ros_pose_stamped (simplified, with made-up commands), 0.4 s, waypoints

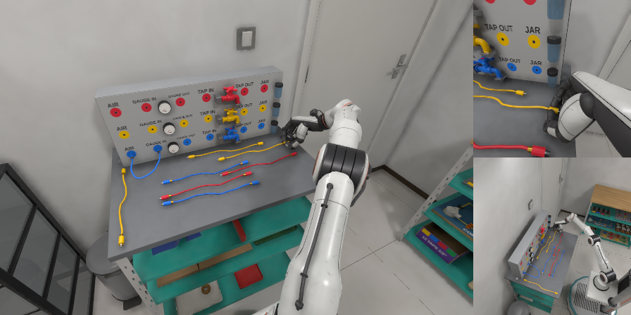R 697 -412 -3, 9 52 -85, 99 -16 1, 0, tips 26 51 153, 26 79 155, 9 62 95, -14 57 85, -30 58 76. Base. Head -23 38. Camera 20 120 586, 72 -31 -62, -40 -92 0
pose: {position: {x: 0.6974, y: -0.4119, z: -0.0030}, orientation: {x: -0.730, y: -0.626, z: -0.210, w: 0.175}}
gripper: {position: 0.0000}
thumb: {thumb_x: 0.0262, thumb_y: 0.0507, thumb_z: 0.1535}
index: {index_x: 0.0261, index_y: 0.0787, index_z: 0.1554}
middle: {middle_x: 0.0092, middle_y: 0.0618, middle_z: 0.0950}
ring: {ring_x: -0.0139, ring_y: 0.0575, ring_z: 0.0847}
little: {little_x: -0.0301, little_y: 0.0578, little_z: 0.0763}
base: {forward: 0.0000, left: 0.0000, turn_left: 0.000}
head: {pan: -0.409, tilt: 0.672}

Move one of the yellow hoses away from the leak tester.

pose: {position: {x: 0.6896, y: -0.4028, z: 0.0314}, orientation: {x: -0.740, y: -0.604, z: -0.235, w: 0.182}}
thumb: {thumb_x: 0.0259, thumb_y: 0.0631, thumb_z: 0.1485}
index: {index_x: 0.0281, index_y: 0.0680, index_z: 0.1503}
middle: {middle_x: 0.0092, middle_y: 0.0628, middle_z: 0.0902}
ring: {ring_x: -0.0141, ring_y: 0.0592, ring_z: 0.0807}
little: {little_x: -0.0303, little_y: 0.0590, little_z: 0.0728}
base: {forward: 0.0000, left: -0.0001, turn_left: 0.000}
